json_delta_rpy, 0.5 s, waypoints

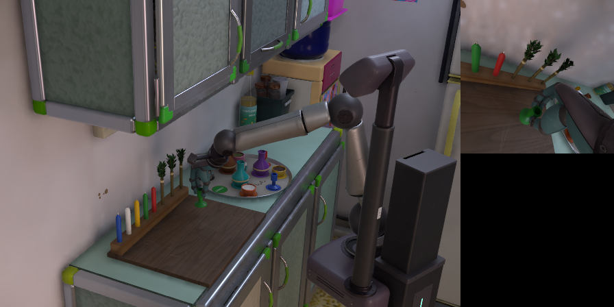R 481 317 106, 0 0 -100, 100 -3 0, 15, tips 15 32 124, 24 63 125, 6 63 125, -10 43 56, -22 42 51. Base. Camera -867 1236 976, 72 -55 -41, -60 -80 3

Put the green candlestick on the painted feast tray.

{"arm": {"position": {"x": 98.9, "y": -126.5, "z": -21.7}, "rotation": {"roll": -0.1, "pitch": -0.3, "yaw": 5.6}, "grip": 0.01, "thumb": {"thumb_x": 1.0, "thumb_y": 12.5, "thumb_z": -3.6}, "index": {"index_x": -1.0, "index_y": -5.2, "index_z": -1.6}, "middle": {"middle_x": -0.1, "middle_y": -5.2, "middle_z": -2.4}, "ring": {"ring_x": -0.3, "ring_y": -0.6, "ring_z": 0.2}, "little": {"little_x": 0.5, "little_y": -0.4, "little_z": 0.0}}}
